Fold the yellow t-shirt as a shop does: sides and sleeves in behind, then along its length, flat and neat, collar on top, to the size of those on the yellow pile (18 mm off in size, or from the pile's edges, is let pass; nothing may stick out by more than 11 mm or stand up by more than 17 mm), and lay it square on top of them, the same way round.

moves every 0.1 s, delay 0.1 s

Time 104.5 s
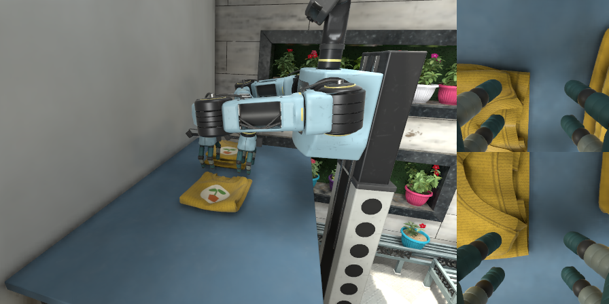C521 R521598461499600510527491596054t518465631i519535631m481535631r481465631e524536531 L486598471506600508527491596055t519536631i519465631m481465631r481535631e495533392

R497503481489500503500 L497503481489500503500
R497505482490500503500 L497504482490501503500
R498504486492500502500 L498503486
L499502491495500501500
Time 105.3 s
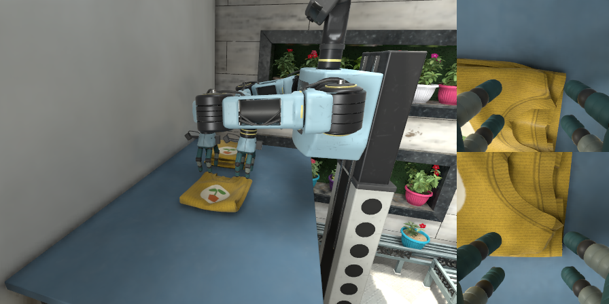C521 R519599454495600496527505596054t518465631i519535631m481535631r481465631e525539532 L485600464502600494527505596055t519536631i519465631m481465631r481535631e495532393

R501501499 L501500499
R501504498 L500504498
R501508498 L500508498
R500511497 L500511497
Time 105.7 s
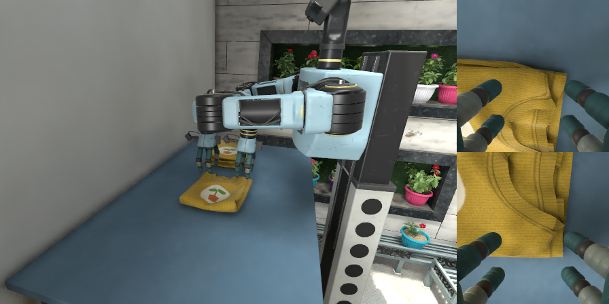C521 R520600454495600496527505596054t518465631i519535631m481535631r481465631e525539532 L484601464502600494527505596055t519536631i519465631m481465631r481535631e495533393

R500512498 L500512497
R500512498 L500512497
R501512498 L501512498
R501511498 L501511498
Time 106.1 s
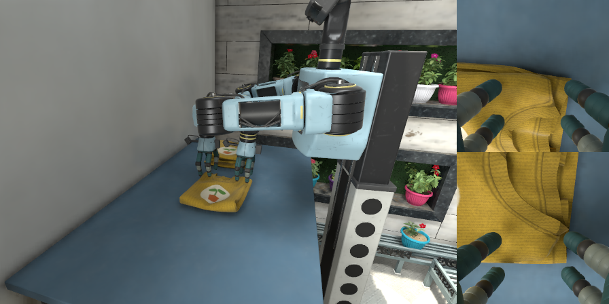C521 R519604453495600496527505596054t518465631i519535631m481535631r481465631e525541531 L484605463502600494527505596055t519536631i519465631m481465631r481535631e495534393

R501511498 L501511499
R501510499 L501510499
R500510499 L501510499
R501510499 L501510499
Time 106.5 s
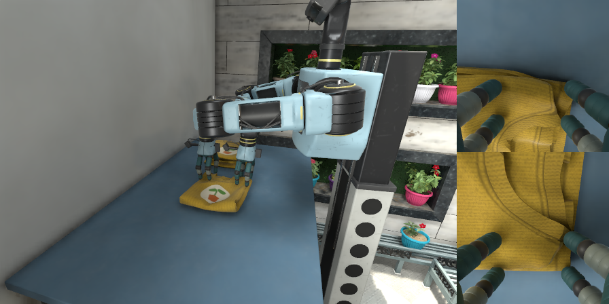C521 R519608453495600496527505596054t518465631i519535631m481535631r481465631e525543531 L484608463503600494527505596055t519536631i519465631m481465631r481535631e496536393

R501510499 L501509499
R501509499 L501509499
R501508499 L501508499
hold
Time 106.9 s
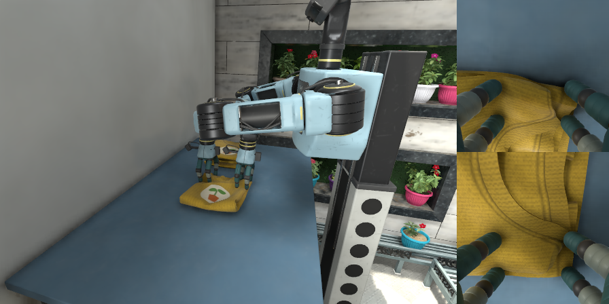C521 R519611453495600496527505596054t518465631i519535631m481535631r481465631e525544530 L484611463502600494527505596054t519536631i519465631m481465631r481535631e496537394

R501504500
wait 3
Rr500500501
hold
R500502499t500503500i500496500m500496500r500505500 L500502499t500497500i500505500m500505500r500495500
R500502498t500508499i500489499m500489499r500512498 L500502498t500491498i500513498m500513498r500487498
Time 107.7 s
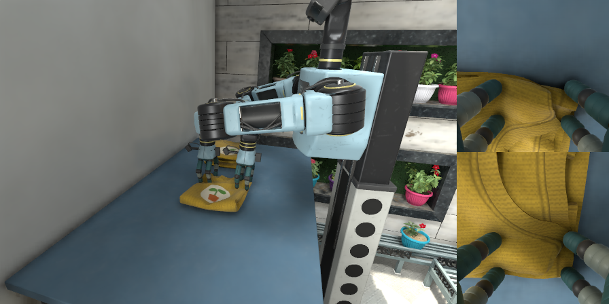C521 R519611453495600496527505596054t518465631i519535631m481535631r481465631e526544530 L484611463502600493527506596054t519535631i519465631m481465631r481535631e496538394

R500502497t500515497i500478496m500478496r500522495 Lt500484497i500524495m500524495r500476495
R500502497t500520495i500470491m500471491r500528491 L500502497500500500500t500479494i500532490m500531490r500469490
R500502497499500500500i500478494m500479494r500521494 Lt500485496i500523493m500522493r500479493
R500501497t500509499i500489498m500491498r500508499 L500501497t500493499i500510498m500509498r500492498
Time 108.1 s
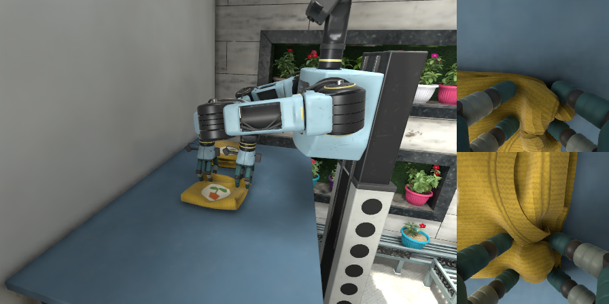C521 R519611452495600496527505596017t518481628i519514627m481512626r481488626e525545530 L484612462502600493527506596012t519516627i519488626m481488626r481512626e496538393

R500500497t500503501i500498501m500500502r500500502 L500500497t500500502i500500502m500503501r500497501
R500500497499500500500t500497502i500506503m500508504r500492504 L500500496t500505503i500492504m500496502r500504502
R500501496t500492502i500512503m500514504r500486504 L500500496499500500500t500510503i500485505m500489503r500510503
R500501496499500500500t500491502i500513503m500516504r500485504 L500501496t500510503i500483505m500486504r500513503
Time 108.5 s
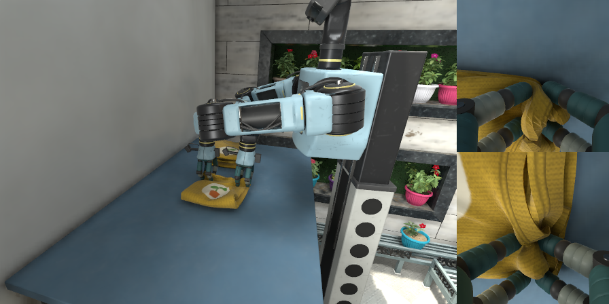C521 R519611452495600495527506596016t518482629i519514628m481512628r481488628e525545530 L484612462502600493527506596012t519517629i519489627m481487628r481515628e496538393

R500501496t500494502i500510503m500510503r500488503 L500501496t500505502i500486504r500510503
R500501497i500508502m500507502r500492502 L499501496499500501500i500489504m500490503r500505502
R499501497499500500500t500501500i500499500m500498500r500503500 L499501496t500498500i500500501m500501501r500497500
R499501497t500507498i500490497m500489497r500513496 L499502496t500494498i500509498m500509498r500489497
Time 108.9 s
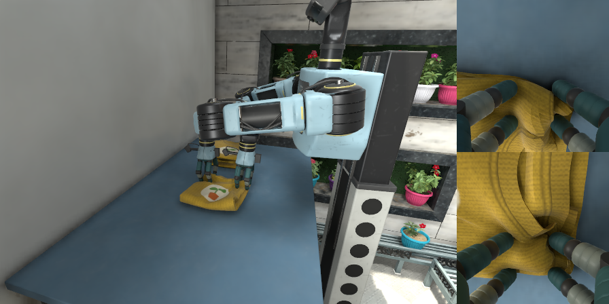C521 R519611451495600494527507596031t518475631i519522630m481522631r481476631e525545529 L484611461502600492527507596030t519524631i519478630m481477631r481525631e496537393

R499502497t500514496i500479493m500478492r500524492 L499502495499500500500t500488496i500519494m500519494r500480494
R499501496499500501500t500520492i500470486m500470485r500531485 Lt500484494i500524490m500525490r500475490
R500501497t500519493i500473487m500475487r500526487 L500501496499500500500t500484494i500523490m500524489r500477490
R501500497498500501500t500511496i500485493m500485493r500515493 Lt500491498i500513495m500516494r500485494
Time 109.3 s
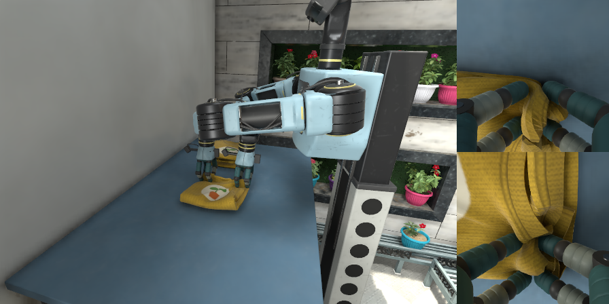C521 R518611450495600493526508596004t518487627i519507625m481506625r481495625e525545529 L483612460501600491527509596002t519512627i519493626m481489628r481511628e496537392

R501500497t500510498i500488496m500488496r500511496 L501501497499500501500t500494499i500510497m500514495r500486495
R500500497498500500500t500508498i500490497m500490497r500509497 L500501497498500501500t500495499i500508497m500512495r500487495
R500501496498500500500t500511496i500486494m500487494r500513494 L500501496t500493498i500511496m500515494r500485494
R500501496498500500500t500510496i500486494m500488494r500513494 L500501496498500500500t500494498i500509496m500513494r500486494
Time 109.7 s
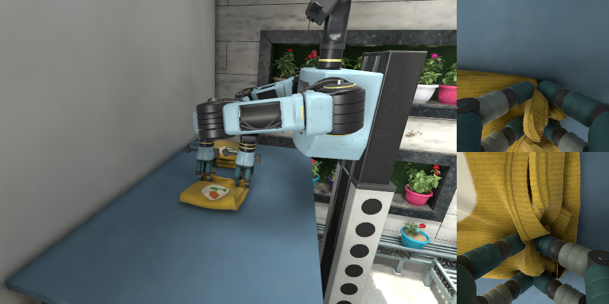C521 R518611449494599491526510596004t518487629i519508627m481506627r481494627e525545529 L483611460500599489527510596001t519511628i519494627m481490628r481512629e496537393

R500501496498500500500t500512495i500484492m500485492r500515492 L500501495498500500500t500489496i500517492m500521490r500478490
R500501497498500501500 L500501496497500500500t500488495
R500501497497500501500t500517492i500478487m500479487r500521487 L500502496497501501500t500484493i500522487m500526485r500473485
R500501497497500501500t500518492i500476486m500478486r500522486 L500502496497501501500t500483491i500524485m500528483r500471483
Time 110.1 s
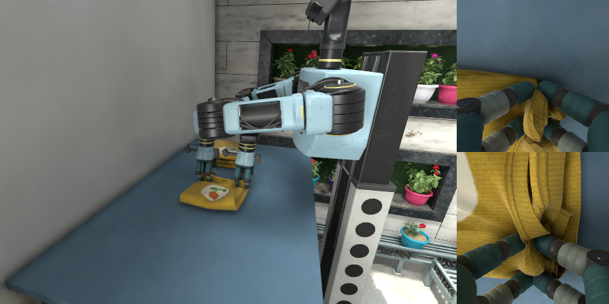C521 R518611448493599489526512596003t518488629i519507627m481505627r481495627e526546530 L483611459500599487527512596001t519511629i519494628m481490629r481511629e496537393

Rm500477486r500523486
L500501497498500500500t500483492r500472484
Rt500518491 Li500523486m500527484
Lt500484492
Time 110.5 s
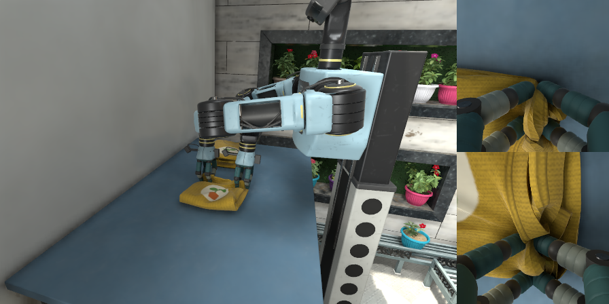C521 R518611448492599487526515595003t518488629i519507627m481505627r481495627e526546530 L483611458499599485527515595001t519511629i519494628m481490629r481511629e496536394

Rt500519491i500476485m500477485r500523485 L500502498t500483491i500524485m500528483r500471483
hold
Lm500528482
hold
Ri500475485r500524485
hold
Rm500476485
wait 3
Rr500524484
R500499498 L500500498
R500494498 L500495498
R500489498 L500490498501500500500
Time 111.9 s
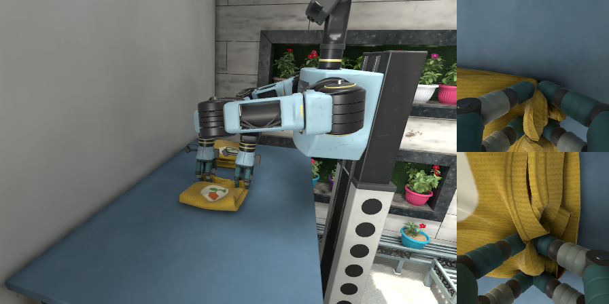C521 R518611448492599487526515595003t518488629i519507627m481505628r481495628e526546530 L483611458500599484527515595001t519511629i519494628m481490629r481511629e496536394

R500485498 L500485498
R501482498 L501481497
R501480497501500500500 L500479497501500500500
R500479497 L501479496
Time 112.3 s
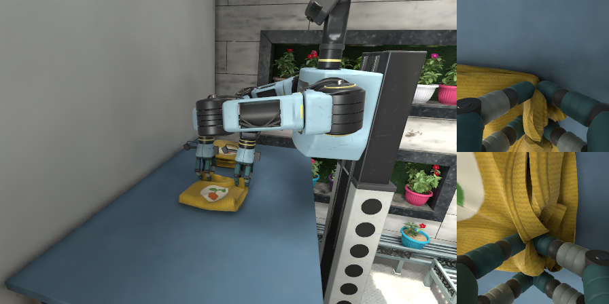C521 R518607447493599487526515595003t518488629i519506628m481505628r481495628e525544530 L483607457500599485527514595000t519511629i519494628m481490629r481511629e495534392

R500478496502500499500 L500478496501500500500
R499477495 L500477495502500499500
R500476494502500499500 L499475494
R499474492 L499474493502500499500
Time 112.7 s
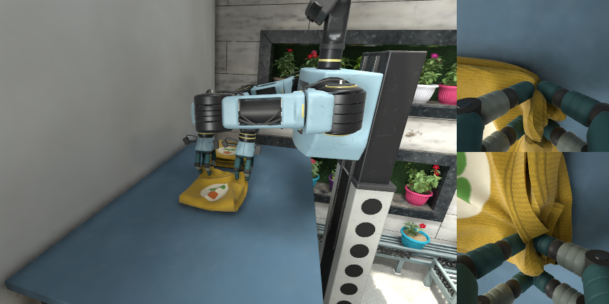C521 R517600446493599488527513596003t518488629i519506628m481505628r481495628e523541528 L482600456500599487527513595000t519511629i519494628m481490629r481511629e494530389

R499473491502500500500 L498473492
R499475492502500500500 L499475492
R500483494 L499482494501500500500
hold
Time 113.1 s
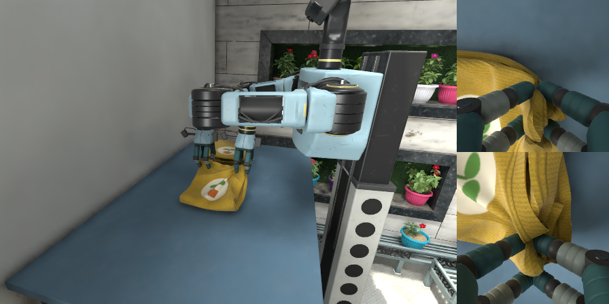C521 R517592444493599490527511596003t518488629i519507628m481505628r481495628e520538525 L482592454500599488527511596000t519511629i519494628m481490629r481511629e493527386

hold
hold
hold
hold
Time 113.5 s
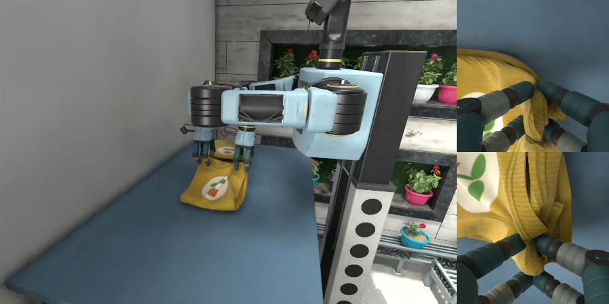C521 R517591444494599491527511596003t518488629i519507628m481505628r481495628e520537525 L482591454501599489527511596000t519511629i519494628m481490629r481511629e493527385

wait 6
R500489496501500500500e496492497 L500489496
R499479494e494487493 L499479493501500500500
R499470491 L499470491
R499467490502500499500 L499467490502500499500
R499467489 L499467490
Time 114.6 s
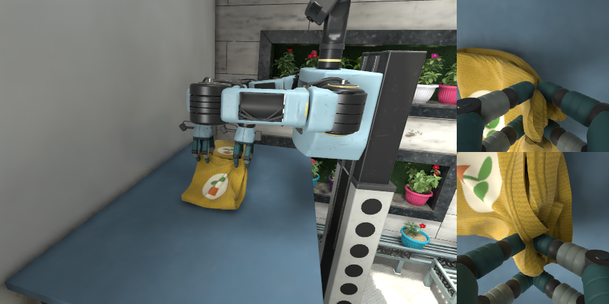C521 R516585442494599491527510596003t518488629i519507628m481505628r481495628e518533522 L481585452501599490527510596000t519511629i519494628m481490629r481511629e493523382

R498467490502500499500 L498467490
R498468490 L498468490501500500500
R498469490502500500500 L498469490
R499470490 L499470490501500500500
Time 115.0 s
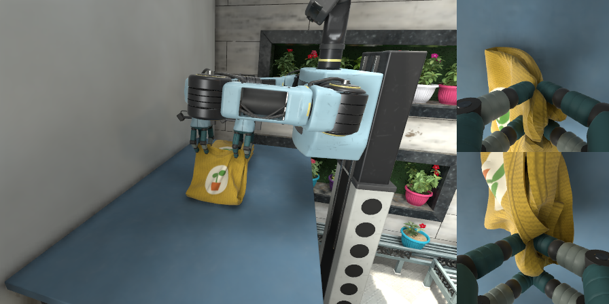C521 R515576439495600493527508596003t518488629i519507628m481505628r481495628e516529519 L480576450501600491527508596000t519511629i519494628m481490629r481511629e493520379

R499471490 L498470490501500499500
R499471491501500500500m500476484 L499471491
R499472491 L498472491
R499473491 L499473491501500500500
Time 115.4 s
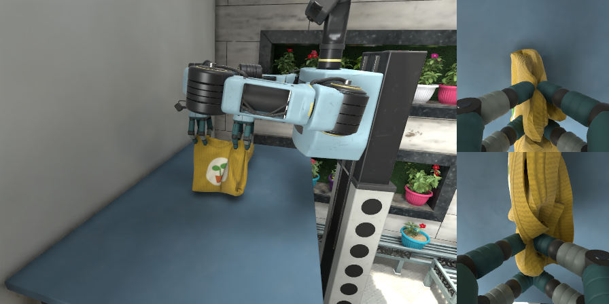C521 R515566436495600495527507596003t518488629i519507628m481505628r481495628e514523514 L479566446502600493527507596000t519511629i519494628m481490629r481511629e493515375

R499474491 L499474491
R499474491501500500500e499478490 L499474491
R499476491e500475490 L499476491
R499482493e501478494 L499482493
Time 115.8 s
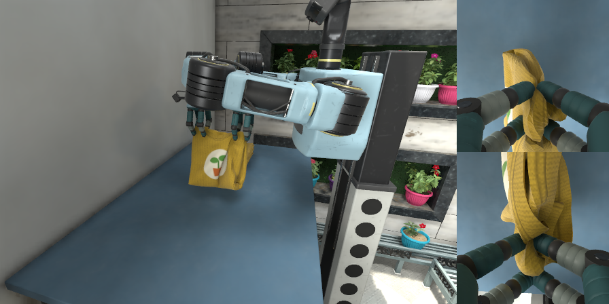C521 R514558433495600495527506596003t518488629i519507628m481505628r481495628e513518510 L479558444502600494527506596000t519511629i519494628m481490629r481511629e494512373

Re501486497
hold
hold
hold
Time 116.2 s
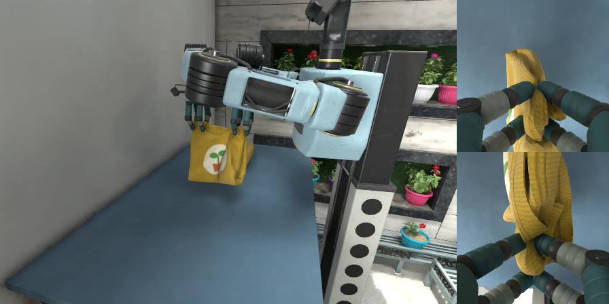C521 R513555432495600496527505596003t518488629i519507628m481505628r481495628e513514509 L478555442502600494527506596000t519511629i519494628m481490629r481511629e494511372

hold
hold
hold
R501500501 L502500501
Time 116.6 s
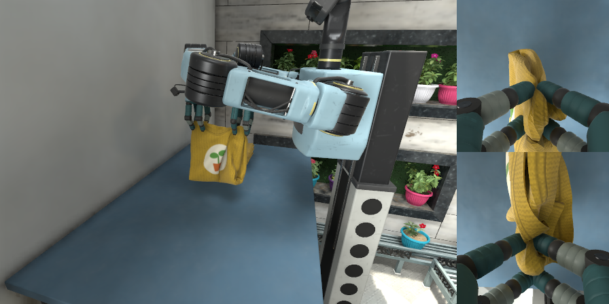C521 R513554432495600496527505596003t518488629i519507628m481505628r481495628e513514509 L478555442502600493527506596000t519511629i519494628m481490629r481511629e494511372

hold
hold
hold
L501499500
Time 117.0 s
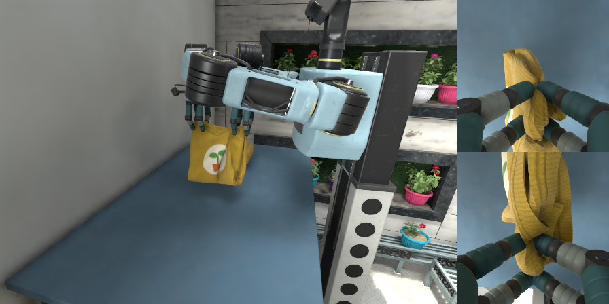C521 R513555432495600496527505596003t518488629i519507628m481505628r481495628e513514509 L478555443502600493527506596000t519511629i519494628m481490629r481511629e494511372

hold
hold
hold
hold
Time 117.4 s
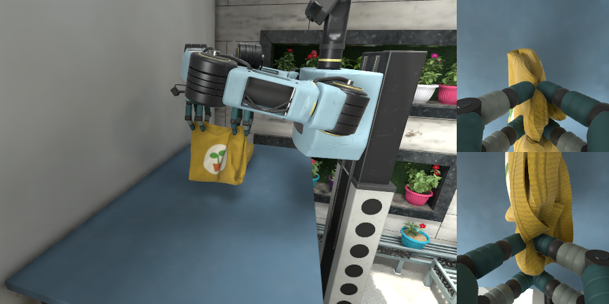C521 R513555432495600496527505596003t518488629i519507628m481505628r481495628e513514509 L478555443502600493527506596000t519511629i519494628m481490629r481511629e494511372

hold
hold
B500497500
B500487500
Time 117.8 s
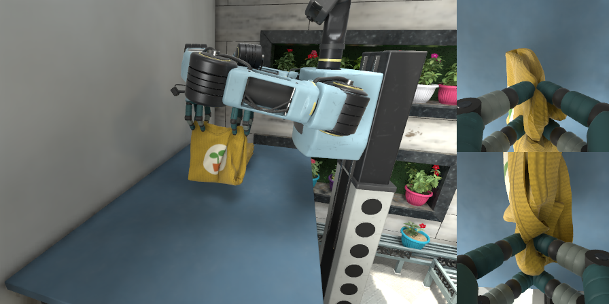C521 R513555432495600496527505596003t518488629i519507628m481505628r481495628e514514510 L478555443502600493527506596000t519511629i519494628m481490629r481511629e494511373

B501471500
R502499505 L502499505500500500500 B501459500
B501454500
B501458500
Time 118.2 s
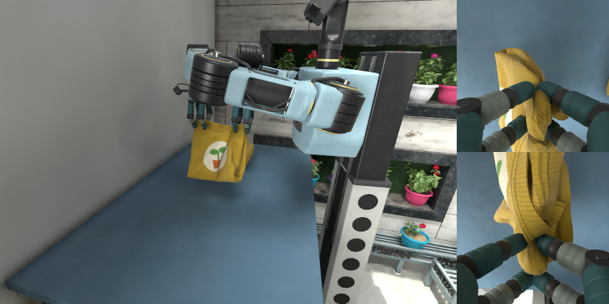C521 R515555445495600496527505596003t518488629i519507628m481505628r481495628e516514525 L480555455502600494527506596000t519511629i519494628m481490629r481511629e496511388

B500470500
hold
B500498500
B501500500
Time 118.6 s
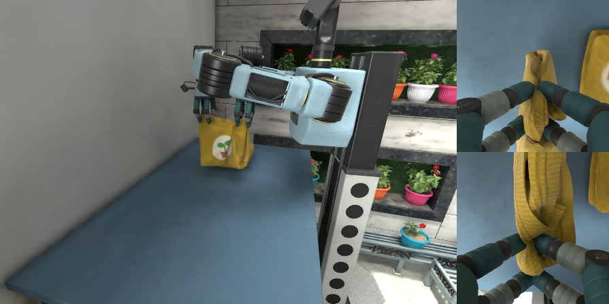C521 R517555456495600495527506596003t518488629i519507628m481505628r481495628e516514531 L482555467502600493527506596000t519511629i519494628m481490629r481511629e497511394

B500498500
B500497500
B500495500
B500494500
